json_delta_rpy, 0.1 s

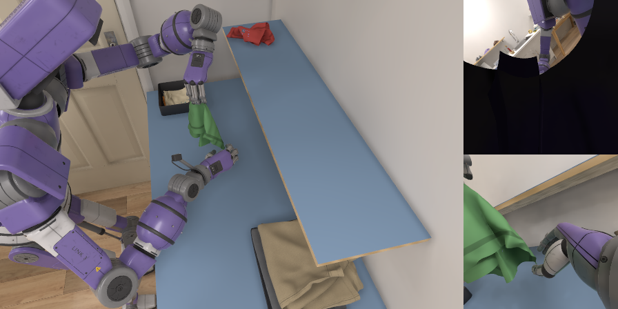R 510 39 937, 20 83 -51, 96 -7 26, 33, tips 15 23 124, 21 71 126, 4 71 125, -13 72 122. L 456 96 1123, -4 -8 -100, 44 89 -9, 0, tips 14 -40 124, 21 -52 126, 4 -50 125, -13 -47 122. Base. Camera 416 -625 1700, 13 64 -76, 97 -23 -3

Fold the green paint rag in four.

{"right": {"position": {"x": 0.1, "y": 1.1, "z": -0.6}, "grip": 0.34}}
